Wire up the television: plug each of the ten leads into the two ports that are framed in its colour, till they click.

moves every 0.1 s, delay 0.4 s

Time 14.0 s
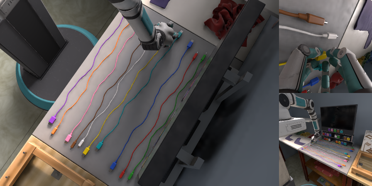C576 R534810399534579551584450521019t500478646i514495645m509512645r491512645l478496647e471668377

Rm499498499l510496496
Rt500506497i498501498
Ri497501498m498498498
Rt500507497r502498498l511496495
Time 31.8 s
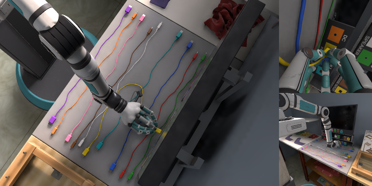C576 R514807290580534450491424435016t500483647i515496647m509512647r491513647l484495646e447687338

Rt500507496i489503494m495494496r505492495l510503495
hold
R500499499t500507496r505493495
R502499498
R504499497t500508496i488504493m495494496r505492495l511503494
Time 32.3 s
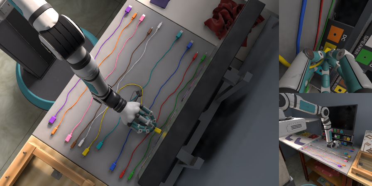C576 R514807290580533450491424436006t500487646i512497645m507508644r494508644l489497645e447687338

R505499495t500509495i486504492m494493494r506491493l512503493
R507499494t500510494i484505490m493491493r507489492l514503491
R508498492m492491492r508489491l515503491
R509498491
R511499491
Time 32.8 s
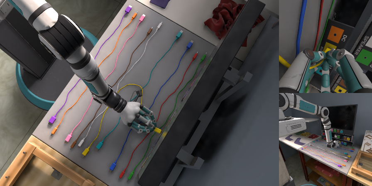C576 R515807290580533450492424436005t500488645i512497645m506508644r495508644l489498645e447688338

R513498491
R515497491i484506490m492492494
R516496489r507491493
R517495487
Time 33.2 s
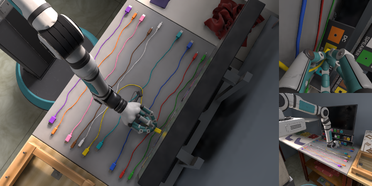C576 R515808289580534450492424435003t500489644i512495645m506507643r495506643l489498644e447688338

R517495485
R501501499500500500500
hold
hold
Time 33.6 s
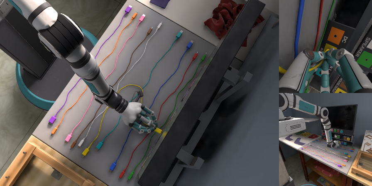C576 R517808289580534450492424435002t500488645i511494645m506506643r495504642l489498644e447689339

hold
hold
hold
R500500497501500501500
